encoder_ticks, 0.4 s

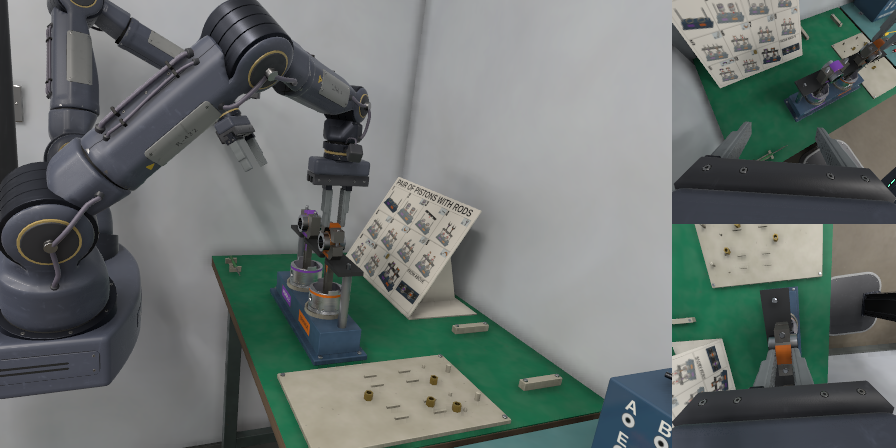R joints -8 45 27 74 -37 79 -47, 530 -53 244, 0 0 -100, -100 4 0, 21. L joints 9 0 -7 110 13 43 -63, 451 285 297, 47 -33 -82, -57 -82 0, 92. Torso joints 552. Base. Camera 152 -910 484, 39 88 -25, 92 -38 10
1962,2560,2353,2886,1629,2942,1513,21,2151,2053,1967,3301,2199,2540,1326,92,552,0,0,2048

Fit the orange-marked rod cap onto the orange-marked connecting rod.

1965,2565,2349,2895,1625,2928,1517,0,2151,2053,1967,3301,2199,2540,1325,92,552,0,0,2048
